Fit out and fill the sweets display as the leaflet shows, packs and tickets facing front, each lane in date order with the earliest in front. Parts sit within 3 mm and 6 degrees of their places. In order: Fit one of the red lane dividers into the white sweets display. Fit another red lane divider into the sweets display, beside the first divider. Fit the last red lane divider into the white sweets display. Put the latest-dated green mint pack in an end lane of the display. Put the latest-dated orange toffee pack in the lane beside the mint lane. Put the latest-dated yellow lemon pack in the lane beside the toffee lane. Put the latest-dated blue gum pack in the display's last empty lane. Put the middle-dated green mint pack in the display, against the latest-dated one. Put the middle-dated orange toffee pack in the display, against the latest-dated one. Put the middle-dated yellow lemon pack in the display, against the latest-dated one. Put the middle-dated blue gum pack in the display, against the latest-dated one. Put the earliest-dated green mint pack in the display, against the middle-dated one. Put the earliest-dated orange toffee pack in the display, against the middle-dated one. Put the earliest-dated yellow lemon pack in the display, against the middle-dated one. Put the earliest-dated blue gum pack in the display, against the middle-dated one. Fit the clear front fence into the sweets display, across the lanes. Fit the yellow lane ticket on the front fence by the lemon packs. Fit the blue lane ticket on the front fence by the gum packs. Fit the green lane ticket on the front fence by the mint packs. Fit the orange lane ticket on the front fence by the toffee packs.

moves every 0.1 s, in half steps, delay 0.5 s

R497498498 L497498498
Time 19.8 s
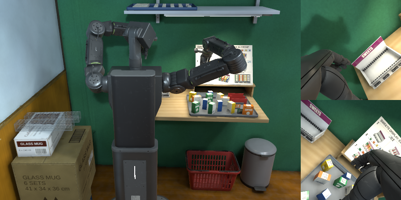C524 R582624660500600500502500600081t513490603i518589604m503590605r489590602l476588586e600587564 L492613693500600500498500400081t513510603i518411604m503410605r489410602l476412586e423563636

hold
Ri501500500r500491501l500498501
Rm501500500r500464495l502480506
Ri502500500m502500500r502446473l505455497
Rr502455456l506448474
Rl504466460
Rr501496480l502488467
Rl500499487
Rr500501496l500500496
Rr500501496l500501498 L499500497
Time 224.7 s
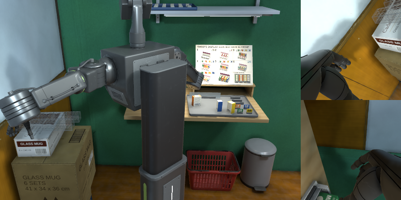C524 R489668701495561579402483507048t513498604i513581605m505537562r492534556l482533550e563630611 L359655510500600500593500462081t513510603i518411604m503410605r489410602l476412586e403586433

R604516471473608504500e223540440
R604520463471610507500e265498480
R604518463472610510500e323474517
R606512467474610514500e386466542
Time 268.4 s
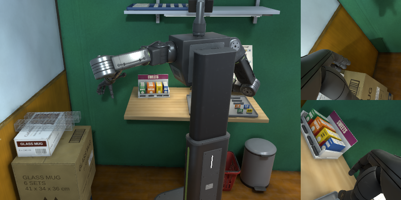C524 R575673708487591538458460581021t513516604i512563605m506536562r491534555l482533550e649647625 L435655627500600500572500431081t513510603i518411604m503410605r489410602l476412586e448586539

R536562507
hold
hold
hold
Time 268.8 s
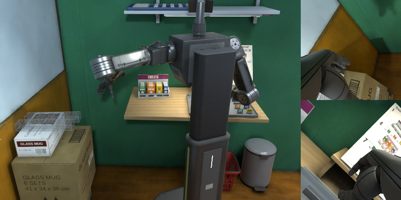C524 R597678714499587550500450587021t513516604i512563605m506536562r491534555l482533550e636652607 L435655627500600500572500431081t513510603i518411604m503410605r489410602l476412586e448586539

hold
hold
hold
hold
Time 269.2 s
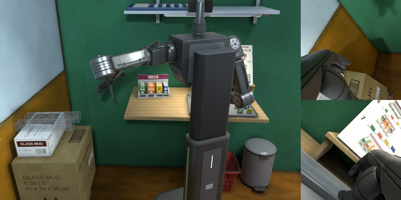C524 R601686715503586551505449586021t513516604i512563605m506536562r491534555l482533550e632653605 L435655627500600500572500431081t513510603i518411604m503410605r489410602l476412586e448586539

R502502501
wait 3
R505514496t500503500i500497500e507498500
R507528493502500501500t500504500i501496500e510496499
R507538490t500508499i501491499m500501498r500500498l500501499e507498497
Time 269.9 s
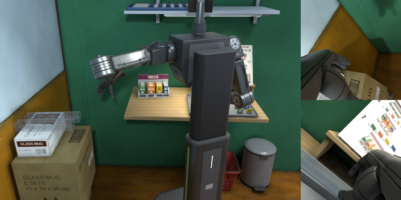C524 R601686715503586551505449586021t513516604i512563605m506536562r491534555l482533550e632653605 L435655627500600500572500431081t513510603i518411604m503410605r489410602l476412586e448586539

R505538489t500501500i500498500m500501500r500500501l500501500e504498498
R501526491r500500501e503500499
Rr500500501l500500501
hold
hold
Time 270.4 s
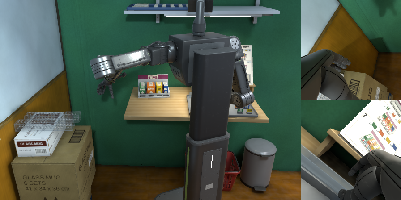C524 R602689715503586551505449586017t513519604i513560605m506536562r491534555l482533550e633653605 L435655627500600500572500431081t513510603i518411604m503410605r489410602l476412586e448586539

R503500499
hold
Rt500504501i502503500
Rt501513497
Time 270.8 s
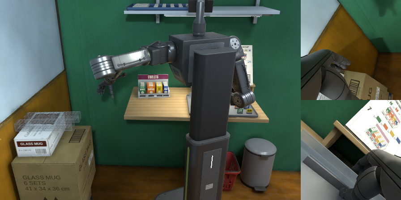C524 R602693713503586551505449586016t513520604i513559605m506537562r492534556l482533550e633653605 L435655627500600500572500431081t513510603i518411604m503410605r489410602l476412586e448587539

Rt502514497i502502500
Rt502514496i502500500
Rt502513496i502500500
Rt502511496i502500500
Rt502510496i502500500
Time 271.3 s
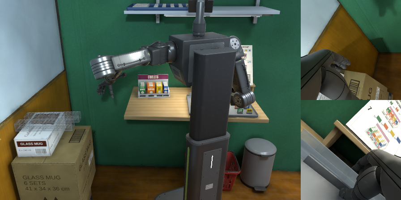C524 R602693713503586551505449586013t513523605i514561605m506537562r492534556l482533550e633653605 L435655627500600500572500431081t513510603i518411604m503410605r489410602l476412586e448587539

Rt501509496
Rt502508496
Rt501507497
Rt501506497
